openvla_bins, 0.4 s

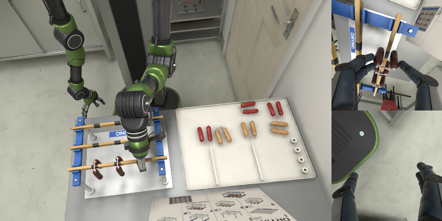R -451 -8 1582, -6 60 80, -70 55 -46, 126, tips 0 -75 146, 12 74 147, -12 74 147. L -91 154 841, -9 50 86, 28 85 -46, 51, tips 0 35 145, 12 -35 147, -12 -32 147. Base. Camera 1820, -6 -50 -87

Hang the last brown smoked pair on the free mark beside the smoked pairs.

128 128 128 128 128 128 255 128 128 128 128 128 128 128 128 128 129 141 151 128 128 128 100 128 128 128 128 128 128 128 128 128 128 128 128
